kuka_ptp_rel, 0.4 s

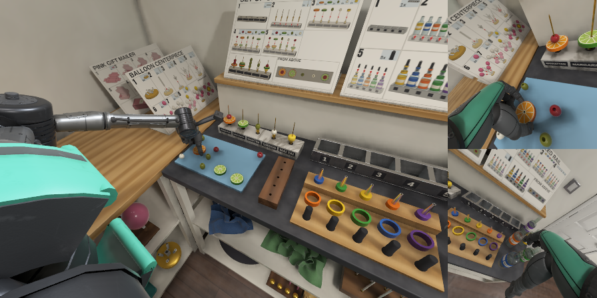R joints 71 56 -41 132 61 -103 58, 441 -177 281, 0 0 -100, 100 0 0, 96, tips 15 -12 123, 21 106 124, 4 106 125, -13 107 122, -28 104 102. L joints 93 86 -110 99 44 -56 94, 472 539 27, 6 -4 -100, -53 -85 0, 29, tips 15 -16 125, 15 -77 126, 7 -44 70, -10 -41 62, -21 -40 56. Torso joints 236. Base. Head 41 35. Camera 125 57 515, 53 53 -66, 65 -76 -9

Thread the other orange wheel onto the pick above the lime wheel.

R: PTP_REL {A1 -0.07, A2 0.08, A3 0.03, A4 -0.02, A5 0.01, A6 0.09, A7 -0.05}
L: PTP_REL {A1 3.09, A2 0.87, A3 4.67, A4 2.21, A5 3.85, A6 -6.42, A7 -5.11}
L: GRIP(14.4)
L: SET_ring({ring_x -0.9, ring_y -1.0, ring_z -0.6})
L: SET_little({little_x -0.4, little_y 0.1, little_z -1.0})
